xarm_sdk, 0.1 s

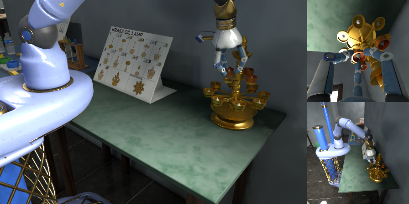R 451 -464 215, 21 -9 -97, 92 -32 23, 29, tips 0 -20 146, 21 12 146, -20 12 146. Base. Camera -359 -763 500, 71 55 -44, 61 -79 0
arm.set_servo_cartesian([450.9, -464.4, 215.3, 166.9, 0.6, 70.6])
arm.set_gripper_position(172)
arm.move_thumb(0.0, -19.9, 145.6)
arm.move_index(21.0, 11.7, 145.6)
arm.move_middle(-20.2, 11.6, 145.8)
base.move(0.0, 0.0, 0.0)

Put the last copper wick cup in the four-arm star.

arm.set_servo_cartesian([449.0, -464.2, 205.3, 166.9, 0.7, 70.6])
arm.set_gripper_position(85)
arm.move_thumb(0.0, -7.7, 140.0)
arm.move_index(2.0, 2.6, 136.6)
arm.move_middle(-0.8, 3.9, 136.8)
